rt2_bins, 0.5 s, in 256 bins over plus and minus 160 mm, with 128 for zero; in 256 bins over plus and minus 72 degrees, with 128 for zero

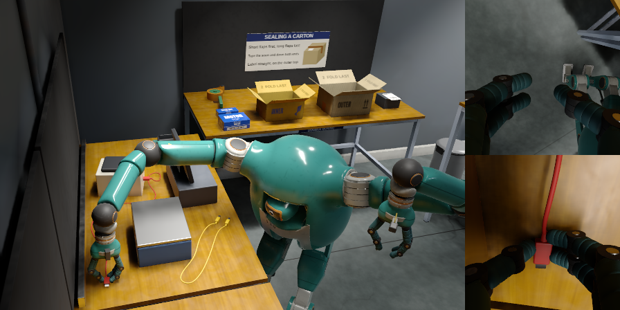R 628 -401 16, 10 -1 -100, -79 61 -8, 10, tips 0 -15 144, 12 12 144, -12 14 145. L 351 371 279, 2 0 -100, 0 -100 0, 22, tips 0 20 145, 12 -19 147, -12 -20 147. Base. Camera 1362 411 1050, -78 -40 -48, -48 88 4

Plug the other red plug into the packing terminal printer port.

0 128 128 163 129 129 124 255 128 128 128 128 128 128 128 128 128 128 128 128 128 128 128 210 128 128 128 128 128 128 128 128 128 128 128 128
